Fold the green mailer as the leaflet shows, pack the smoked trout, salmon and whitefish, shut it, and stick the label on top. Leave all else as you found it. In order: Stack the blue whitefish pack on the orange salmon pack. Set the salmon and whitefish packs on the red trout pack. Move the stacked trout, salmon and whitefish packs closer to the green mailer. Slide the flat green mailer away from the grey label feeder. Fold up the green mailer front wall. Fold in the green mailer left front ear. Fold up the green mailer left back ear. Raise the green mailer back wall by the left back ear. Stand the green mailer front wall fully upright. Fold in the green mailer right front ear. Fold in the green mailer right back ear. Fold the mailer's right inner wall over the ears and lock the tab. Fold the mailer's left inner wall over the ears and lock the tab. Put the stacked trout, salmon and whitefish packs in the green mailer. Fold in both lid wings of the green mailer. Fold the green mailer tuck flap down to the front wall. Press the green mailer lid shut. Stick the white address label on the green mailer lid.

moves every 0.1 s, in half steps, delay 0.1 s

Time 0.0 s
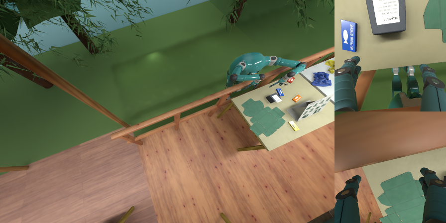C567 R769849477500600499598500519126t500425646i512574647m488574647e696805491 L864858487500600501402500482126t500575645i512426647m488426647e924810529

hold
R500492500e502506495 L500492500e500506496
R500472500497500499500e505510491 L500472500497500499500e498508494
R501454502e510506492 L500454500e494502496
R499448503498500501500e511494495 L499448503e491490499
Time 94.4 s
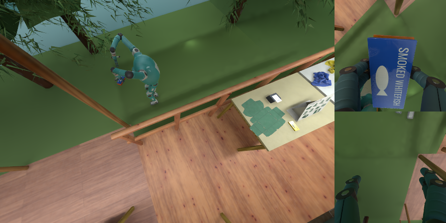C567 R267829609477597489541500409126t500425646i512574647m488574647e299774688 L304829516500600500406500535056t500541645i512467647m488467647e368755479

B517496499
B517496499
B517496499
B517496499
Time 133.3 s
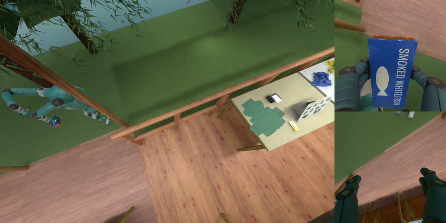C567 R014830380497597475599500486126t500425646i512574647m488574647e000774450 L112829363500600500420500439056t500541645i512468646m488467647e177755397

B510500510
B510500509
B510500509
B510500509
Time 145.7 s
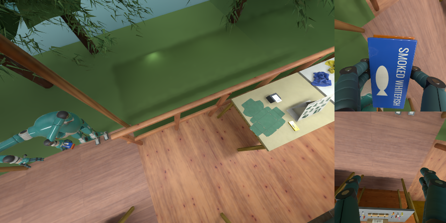C567 R093830239514597479584500554126t500425646i512574647m488574647e010774259 L179829289500600500479500402056t500541645i512467647m488467647e206755358

hold
B502500501
B504500502
B505500503
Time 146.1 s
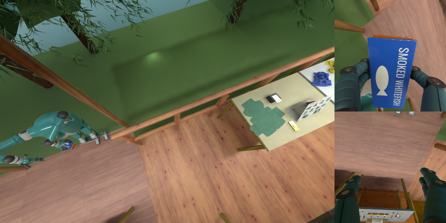C567 R094829238514597479584500555126t500425646i512574647m488574647e010774258 L179829289500600500479500402056t500541645i512467647m488467647e206755357

B506500504
B507500504
B508500505
B508500506
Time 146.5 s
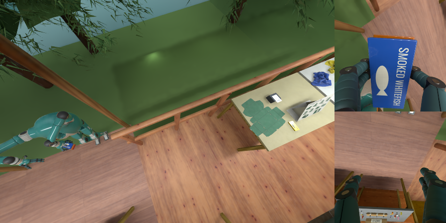C567 R097830235514597479583500556126t500425646i512574647m488574647e013774254 L182829287500600500481500402056t500541645i512467647m488467647e207755356

B509500506
B510500506
B511500507
B511500507
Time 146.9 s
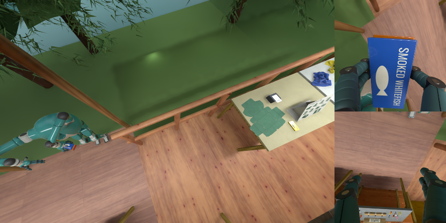C567 R100829232515597479582500557126t500425646i512574647m488574647e016774249 L184829285500600500483500402056t500541645i512467647m488467647e209755354

B511501507
B510501507
B510500507
B510500506
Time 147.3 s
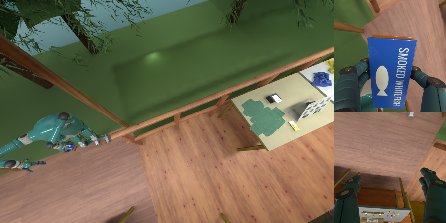C567 R105829227515597479581500559126t500425646i512574647m488574647e021774243 L188829283500600500485500401056t500541645i512467647m488467647e211755352

B509500506
B509500505
B508500505
B507500505
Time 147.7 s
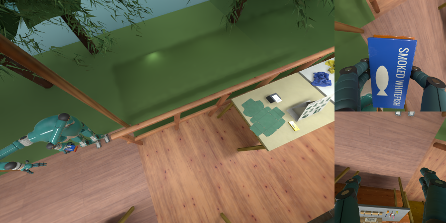C567 R108830224516597480580500560126t500425646i512574647m488574647e024774238 L191829281500600500486500401056t500541645i512467647m488467647e213755351

B506500504
B505500503
B504500502
hold
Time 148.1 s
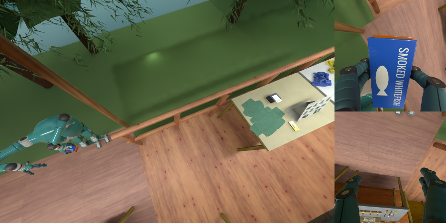C567 R111830222516597480579500561126t500425646i512574647m488574647e026774235 L192829279500600500487500401056t500541645i512467647m488467647e213755350

B501500501
hold
B501500501
B503500502
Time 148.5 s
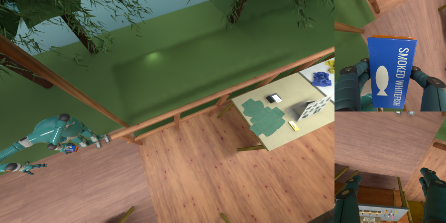C567 R111829222516597480579500561126t500425646i512574647m488574647e026774235 L192829280500600500488500401056t500541645i512467647m488467647e214755350

B504500503
B505500503
B506500504
B508500505
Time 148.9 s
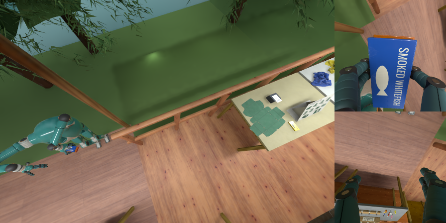C567 R113830220516597480579500562126t500425646i512574647m488574647e028774232 L194829279500600500488500401056t500541645i512467647m488467647e214755349

B508500505
B509500505
B510500506
B510500507
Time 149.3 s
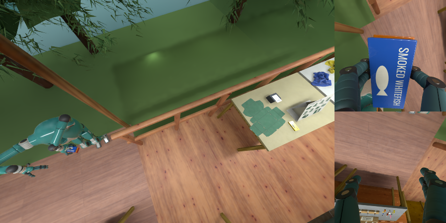C567 R117830217516597480577500563126t500425646i512574647m488574647e032774228 L197829277500600500490500400056t500541645i512467647m488467647e216755347

B510500507
B510501507
B511501507
B511500507
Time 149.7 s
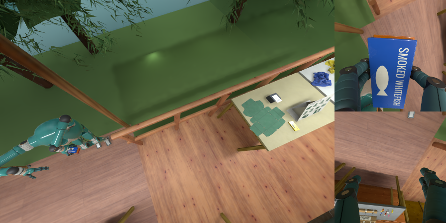C567 R122829213517597481576500565126t500425646i512574647m488574647e037774222 L201829274500600500492500400056t500541645i512467647m488467647e218755346

B511500506
B510500506
B509500506
B508500506
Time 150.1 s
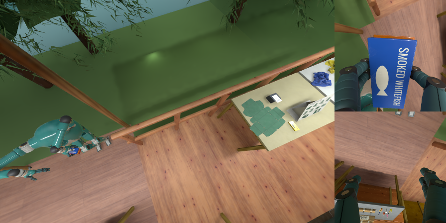C567 R126830210517597481575500566126t500425646i512574647m488574647e041774217 L204829272500600500494500400056t500541645i512467647m488467647e220755344

B508500505
B508500505
B507500504
B505500503
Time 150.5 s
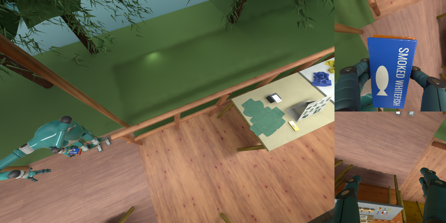C567 R130830207517597481574500567126t500425646i512574647m488574647e044774213 L206829271500600500496500400056t500541645i512467647m488467647e222755343

B504500503
hold
B501500501
hold
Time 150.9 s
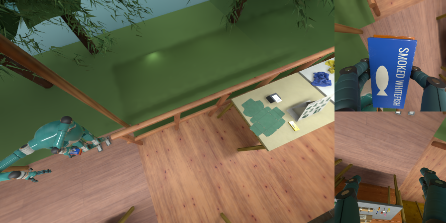C567 R131830206517597481574500568126t500425646i512574647m488574647e045774212 L207829271500600500496500400056t500541645i512467647m488467647e222755342

B502500501
B503500501
B504500502
B504500503
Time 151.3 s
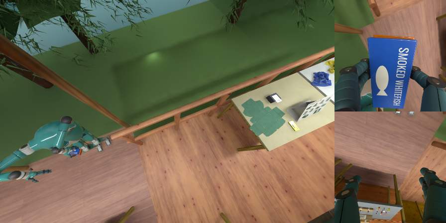C567 R132830206518597481573500568126t500425646i512574647m488574647e046774211 L208829270500600500496500400056t500541645i512467647m488467647e222755342

B506500504
B507500505
B508500505
B509500505
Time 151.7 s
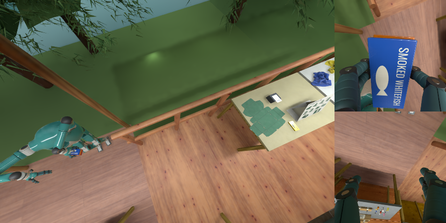C567 R135830203518597482572500569126t500425646i512574647m488574647e049774207 L210829269500600500498500400056t500541645i512467647m488467647e224755341

B509500506
B510500507
B510500507
B511501507
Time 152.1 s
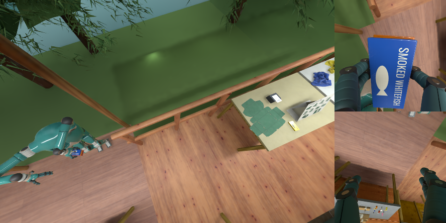C567 R139829200518597482571500570126t500425646i512574647m488574647e054774203 L213829267500600500500500400056t500541645i512467647m488467647e226755340

B511501507
B510500507
B510500506
B510500506
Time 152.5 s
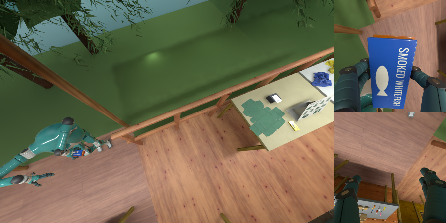C567 R144830197518597482570500572126t500425646i512574647m488574647e059774198 L217829266500600500502500400056t500541645i512467647m488467647e228755338

B509500506
B509500506
B508500505
B507500504
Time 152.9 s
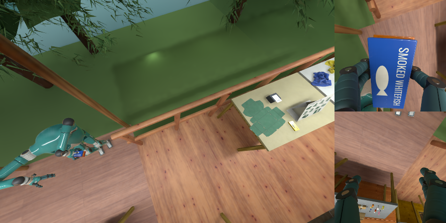C567 R149830194519597483568500573126t500425646i512574647m488574647e063774194 L220829264500600500503500400056t500541645i512467647m488467647e230755337

B506500504
B505500503
B503500502
B502500501
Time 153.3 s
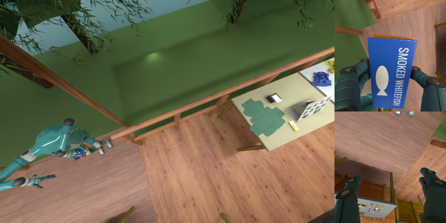C567 R151830193519597483568500574126t500425646i512574647m488574647e065774191 L222829263500600500504500400056t500541645i512467647m488467647e231755336

hold
hold
B501500501
B503500502
B505500503
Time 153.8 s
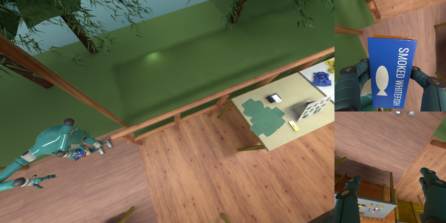C567 R151829193519597483567500574126t500425646i512574647m488574647e066774191 L222829263500600500505500400056t500541645i512467647m488467647e231755336

B506500504
B506500504
B507500505
B508500505
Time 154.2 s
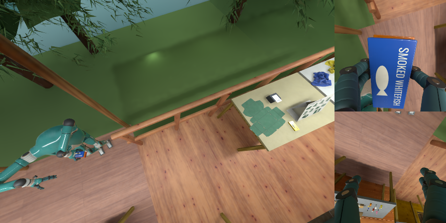C567 R155830191519597483567500575126t500425646i512574647m488574647e069774188 L224829262500600500506500400056t500541645i512467647m488467647e232755335

B509500506
B510500506
B510500506
B510501507
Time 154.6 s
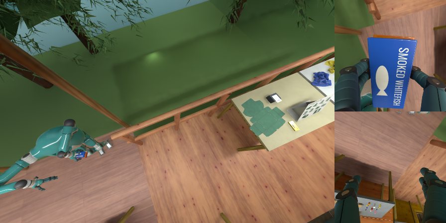C567 R159830188520597483565500576126t500425646i512574647m488574647e074774183 L228829260500600500508500400056t500541645i512467647m488467647e234755334

B511501507
B511500507
B511500507
B510500507
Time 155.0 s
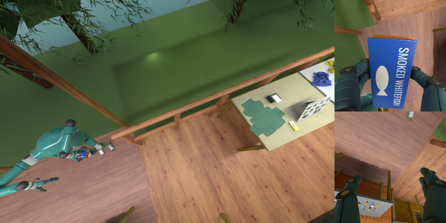C567 R165830185520597484564500577126t500425646i512574647m488574647e080774179 L232829259500600500510500400056t500541645i512467647m488467647e237755332

B510500506
B509500506
B509500506
B508500505
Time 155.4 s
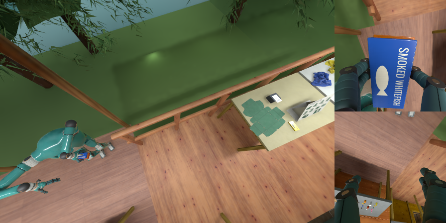C567 R169830183520597484562500578126t500425646i512574647m488574647e084774175 L234829258500600500511500401056t500541645i512467647m488467647e239755331

B507500504
B506500504
B505500503
B504500503
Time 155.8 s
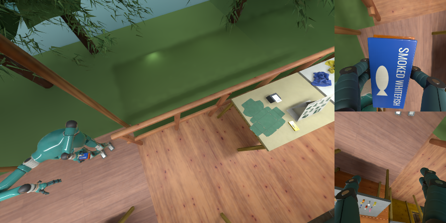C567 R172830181520597484561500579126t500425646i512574647m488574647e088774172 L237829257500600500513500401056t500541645i512467647m488467647e240755330

hold
hold
B501500500
hold
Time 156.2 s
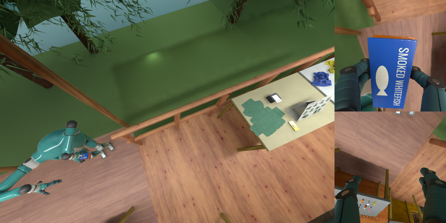C567 R173829181520597485561500579126t500425646i512574647m488574647e088774171 L237829257500600500513500401056t500541645i512467647m488467647e240755330

B503500502
B504500503
B505500503
B506500504
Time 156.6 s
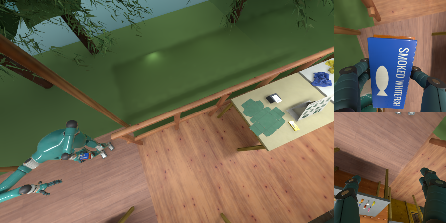C567 R175830180521597485560500580126t500425646i512574647m488574647e090774170 L239829256500600500514500401056t500541645i512467647m488467647e241755330

B507500505
B508500505
B509500505
B509500506
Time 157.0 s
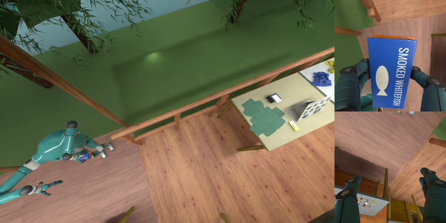C567 R179830178521597485559500580126t500425646i512574647m488574647e094774167 L241829256500600500515500401056t500541645i512467647m488467647e243755329

B510501506
B510501507
B510500507
B511500507
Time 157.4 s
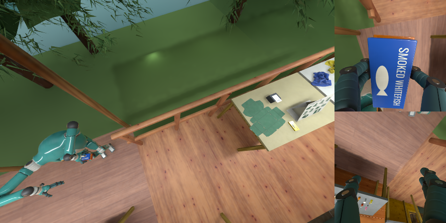C567 R184830176521597485558500582126t500425646i512574647m488574647e100774163 L245829255500600500517500401056t500541645i512467647m488467647e245755328

B511500507
B510500507
B510500506
B510500506
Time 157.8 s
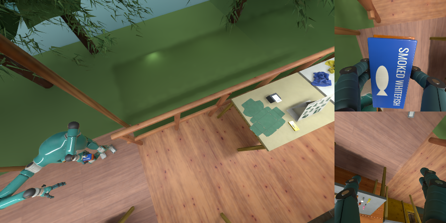C567 R189830174521597486556500583126t500425646i512574647m488574647e106774159 L249829253500600500519500402056t500541645i512467647m488467647e247755327

B509500506
B508500505
B507500505
B507500504
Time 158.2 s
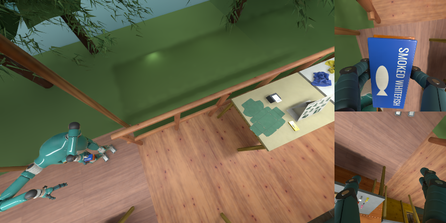C567 R194830172521597486555500584126t500425646i512574647m488574647e110774156 L252829252500600500521500402056t500541645i512467647m488467647e249755326

B506500504
B504500503
B503500502
hold
